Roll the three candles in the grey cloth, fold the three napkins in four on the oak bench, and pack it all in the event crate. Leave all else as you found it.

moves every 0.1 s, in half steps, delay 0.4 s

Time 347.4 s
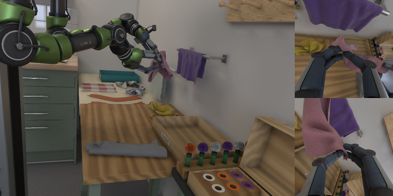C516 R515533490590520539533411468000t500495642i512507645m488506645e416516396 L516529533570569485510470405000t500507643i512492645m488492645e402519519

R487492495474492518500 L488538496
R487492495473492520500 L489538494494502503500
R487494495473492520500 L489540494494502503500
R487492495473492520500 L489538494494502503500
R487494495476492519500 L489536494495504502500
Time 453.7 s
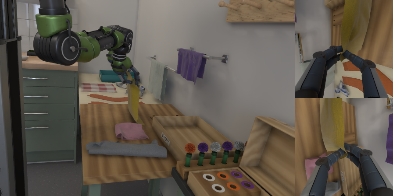C516 R490561522552573544575436517000t500497646i512505647m488505647e435518424 L478561574565576493424563483000t500505642i512494645m488495645e400518515

R456546490499498518500 L457546488497500519500i500508496
R457546488499498518500 L458546489497500519500
R457546488499498520500 L457546488497500519500
R457546488499498520500 L458546489495500518500
R458546489499498520500 L458546489495500518500
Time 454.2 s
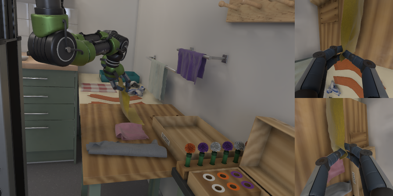C516 R480571520543579544582446518000t500497646i512505648m488505647e434518420 L468571571556583491418554482000t500505642i512494645m488495645e398518511

R459548487499498520500 L458546489497500519500
R461548488500498521500 L460546490496500520500
R459548487499500522500 L458546489496500520500
R458546489498500521500 L460546490496500520500
R458546489497500523500 L458546489495500522500
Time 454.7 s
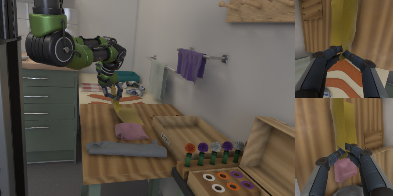C516 R470581518530585543589458520000t500497646i512505648m488505647e433519419 L459581569544589488411541480000t500505642i512494645m488495645e398518510

R460546490497498523500 L460546490496500525500
R462542491497498523500 L462542491497500523500
R466536491496500520500 L466536491496500520500
R472528492495500518500 L472528492496500516500
R479520493497500514500 L480520494497500514500
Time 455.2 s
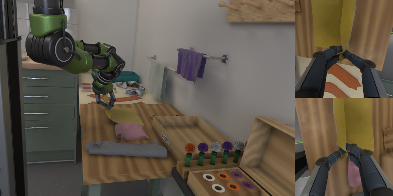C516 R461592516516589542594473521000t500497646i512505648m488505647e433519419 L449592567530594485406527479000t500505642i512494645m488495645e398518511

L488510496
R495504497
L496500498
hold
hold
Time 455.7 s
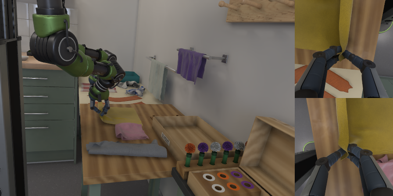C516 R454600514502592539597488522000t500497646i512505648m488505647e435518422 L442600565516597482403512479000t500505642i512494645m488495645e400518514

hold
R501492498501500494500 L501490498501500494500
R504482500501500489500 L505482498503500490500
R512470499504500484500 L513470500504500484500
R518462501506500480500 L521462500505498478500
R528458499508500477500 L530458500504498475500
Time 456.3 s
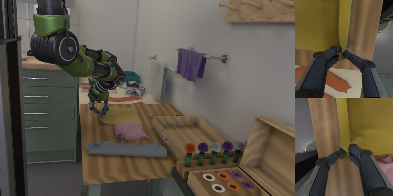C516 R454601514501592539597490522000t500497646i512505648m488505647e435518423 L442600565514597482403510479000t500505642i512494645m488495645e401518514

R536458501508500477500 L536456501504500475500
R545460501509498480500 L545460501504500480500
R553464503509498484500 L551464502505500482500
R559470504509498487500 L559470504503500486500
R562476506509498491500 L562476506503500490500
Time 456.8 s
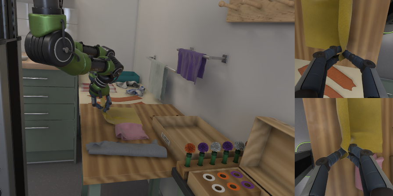C516 R458594514513589543595476521000t500497646i512505648m488505647e433519419 L446594566528595485405524478000t500505642i512494645m488495645e398518510

R563488509509498496500 L563486509
R565498510506498501500 L564496512
R564508512503500506500 L563506513498500504500
R566514513502500508500 L565514514498500508500
R561518513502500510500 L561520513497500510500
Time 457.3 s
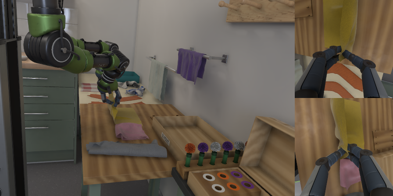C516 R470587515522585549591465521000t500497646i512505647m488505647e432519417 L459587567538592487409535479000t500505642i512494645m488495645e398518512

R557522512502498508500 L558522511497500510500
R550528509501498507500 L552526510497500510500
R544532508502498505500 L545532508497500510500
R540538506 L541536508499500511500
R537540506501500503500 L536540508499500511500
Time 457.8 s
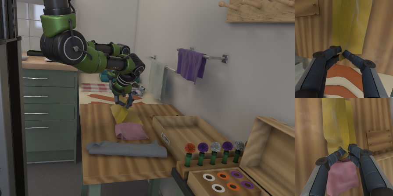C516 R485589519517584551593469521000t500497646i512505647m488505647e439517426 L473589570534593486407531479000t500505642i512494645m488495645e407519522

R531540505500500504500 L531538505498500512500
R527536505 L527536505498500512500
R523532503500500504500 L523532503498500512500
R520528501 L521528502500500513500
R515524501500500504500 L517524502502500513500
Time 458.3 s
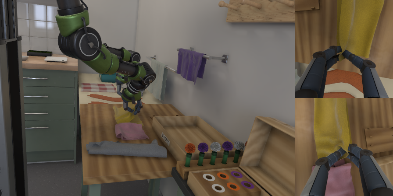C516 R494597521513584552594473521000t500497646i512505647m488505647e449514434 L483597572526595484405522478000t500505642i512494645m488495645e419517531

R511520501 L513520500503500511500
R507516499 L507514499502500508500
R504510497499500502500 L504508500501498507500
R501504498 L501504498
hold
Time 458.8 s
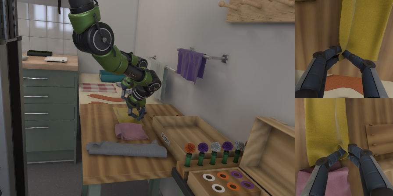C516 R499605522510585552595476522000t500497646i512505647m488505647e457510442 L488605573516597484403513478000t500505642i512494645m488495645e430514539

hold
hold
R499498497
hold
Rt500518490
